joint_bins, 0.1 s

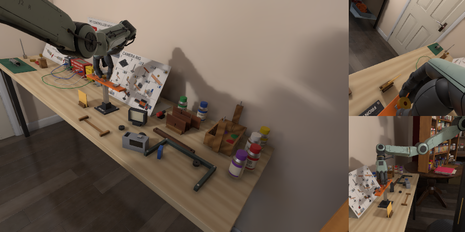R joints -68 55 42 37 -92 -82, 222 684 1002, 0 0 -100, -89 45 0, 20, tips 20 34 148, 31 73 150, 8 74 150, -13 52 67. Torso joints 719. Base. Camera 405 -323 1354, 18 85 -50, 98 -15 11

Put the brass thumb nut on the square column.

128 128 126 128 129 127 13 128 128 128 128 128 128 128 128 128 128 128 128 128 128 128 128
